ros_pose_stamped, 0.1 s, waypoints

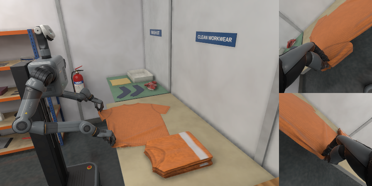R 411 -301 26, 20 1 -98, 98 6 20, 0, tips 7 43 122, 23 46 123, 6 59 128, -13 48 121. L 337 182 47, 0 0 -100, -100 -5 0, 0, tips 15 -40 124, 24 -53 125, 6 -52 125, -13 -48 121. Base. Camera 444 -1310 791, 17 91 -38, 98 -21 -6
right_pose: {position: {x: 0.4105, y: -0.3012, z: 0.0263}, orientation: {x: 0.681, y: 0.725, z: 0.072, w: 0.070}}
right_gripper: {position: 0.0000}
right_thumb: {thumb_x: 0.0074, thumb_y: 0.0427, thumb_z: 0.1219}
right_index: {index_x: 0.0234, index_y: 0.0456, index_z: 0.1233}
right_middle: {middle_x: 0.0056, middle_y: 0.0589, middle_z: 0.1284}
right_ring: {ring_x: -0.0127, ring_y: 0.0482, ring_z: 0.1208}
left_pose: {position: {x: 0.3372, y: 0.1823, z: 0.0474}, orientation: {x: 0.725, y: -0.689, z: 0.000, w: 0.002}}
left_gripper: {position: 0.0000}
left_thumb: {thumb_x: 0.0148, thumb_y: -0.0397, thumb_z: 0.1241}
left_index: {index_x: 0.0240, index_y: -0.0528, index_z: 0.1254}
left_middle: {middle_x: 0.0056, middle_y: -0.0523, middle_z: 0.1248}
left_ring: {ring_x: -0.0126, ring_y: -0.0480, ring_z: 0.1214}
base: {forward: 0.0000, left: 0.0000, turn_left: 0.000}

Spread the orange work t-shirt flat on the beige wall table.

right_pose: {position: {x: 0.3924, y: -0.2992, z: 0.0243}, orientation: {x: 0.684, y: 0.724, z: 0.064, w: 0.061}}
right_thumb: {thumb_x: 0.0226, thumb_y: 0.0778, thumb_z: 0.1015}
right_index: {index_x: 0.0219, index_y: 0.0250, index_z: 0.1114}
right_middle: {middle_x: 0.0056, middle_y: 0.0352, middle_z: 0.1170}
right_ring: {ring_x: -0.0121, ring_y: 0.0477, ring_z: 0.1206}
left_pose: {position: {x: 0.3255, y: 0.1833, z: 0.0475}, orientation: {x: 0.725, y: -0.689, z: 0.002, w: 0.006}}
left_thumb: {thumb_x: 0.0233, thumb_y: -0.0808, thumb_z: 0.1006}
left_index: {index_x: 0.0220, index_y: -0.0276, index_z: 0.1132}
left_middle: {middle_x: 0.0056, middle_y: -0.0389, middle_z: 0.1179}
left_ring: {ring_x: -0.0122, ring_y: -0.0480, ring_z: 0.1213}
base: {forward: -0.0002, left: 0.0000, turn_left: 0.000}
